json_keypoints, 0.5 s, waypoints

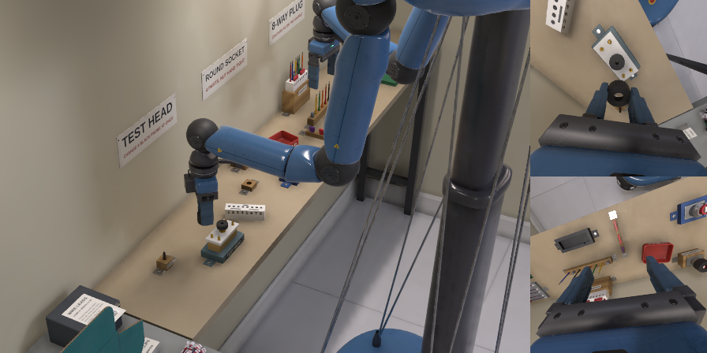R 492 -350 201, 0 0 -100, 0 100 0, 94. L 430 290 120, 0 1 -100, -74 68 1, 37. Base. Camera -605 1550 1321, 47 -69 -56, -82 -57 0
{"right": {"points": [491.6, -349.4, 321.3, 492.0, -406.7, 201.4, 491.9, -292.7, 201.1]}, "left": {"points": [429.3, 289.0, 239.7, 408.4, 309.8, 119.9, 450.8, 270.9, 119.5]}, "base": [0.0, 0.0, 0.000]}

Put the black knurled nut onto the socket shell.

{"right": {"points": [491.8, -349.4, 321.2, 492.1, -406.7, 201.4, 492.1, -292.7, 201.1]}, "left": {"points": [434.0, 89.8, 238.3, 410.5, 94.0, 118.3, 457.7, 86.8, 118.3]}, "base": [-0.1, 0.1, 0.000]}
